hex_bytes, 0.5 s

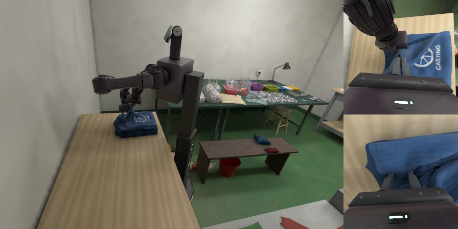R -331 775 1346, 5 99 -15, 95 0 31, 41. L -272 632 1298, -31 84 44, 95 23 23, 3. Base. Camera 852, 4 46 89, 100 -9 0

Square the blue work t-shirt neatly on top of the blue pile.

80681473A800800800A63800800800800800800F36800800800
